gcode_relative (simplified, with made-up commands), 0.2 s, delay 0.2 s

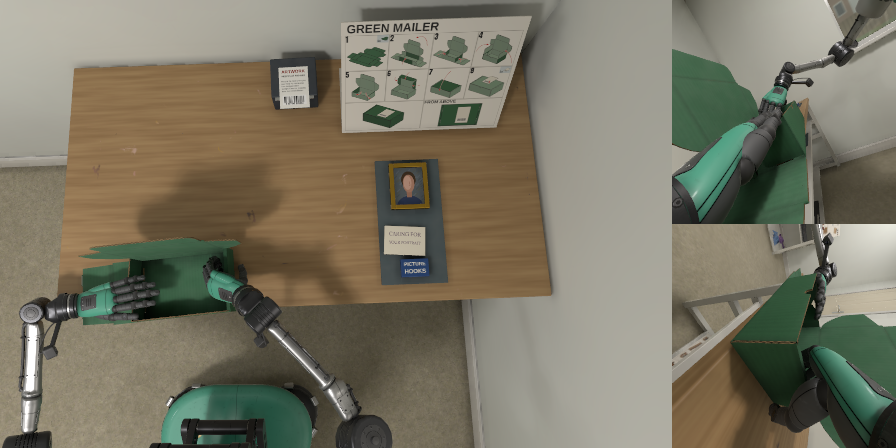R 611 -93 831, 65 4 -76, -6 100 0, 37, tips 15 21 124, 21 73 125, 4 73 125, -12 73 121, -27 76 109. L 516 136 802, -3 -63 -78, -24 76 -60, 28, tips 51 -105 74, 27 -144 97, 4 -153 102, -17 -145 98, -40 -124 84. Base. Camera 526 -355 1928, 18 0 -98, 0 -100 0

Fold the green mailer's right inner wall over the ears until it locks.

T1 G91 G1 X0.0 Y0.0 Z0.5 A-0.5 B1.4 C0.5 S57.4
T1 M100 (thumb) 0.0 -3.2 0.0
T1 M100 (index) 0.0 3.3 0.0
T1 M100 (middle) 0.0 2.4 0.0
T1 M100 (ring) 0.0 2.3 0.0
T1 M100 (little) 0.0 4.3 0.0
T2 G91 G1 X-4.6 Y5.7 Z21.1 A-0.8 B-1.0 C1.5 S30.2
T2 M100 (thumb) -1.4 -0.3 0.1
T2 M100 (little) -1.1 1.9 0.9
